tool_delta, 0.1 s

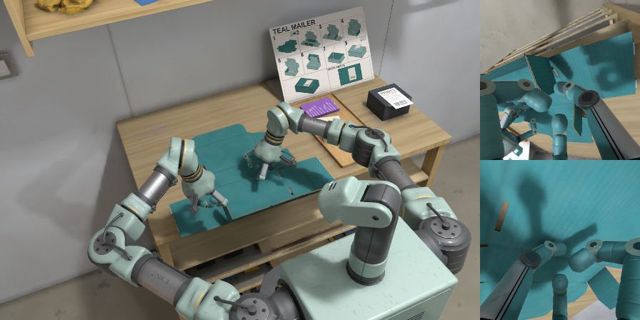R 6 1046 1035, -33 94 -13, -86 -35 -38, 10, tips 0 1 145, 17 10 108, -16 9 108. L -136 961 850, 22 96 15, -86 26 -43, 10, tips 0 -1 146, 17 -10 109, -16 -10 108. Base. Camera 1061, -4 68 73, 100 5 0

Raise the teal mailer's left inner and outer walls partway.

R501494510502501500515t500476510i499500501m501500501 L499568498516494490501i500500500m500500500 B500500500
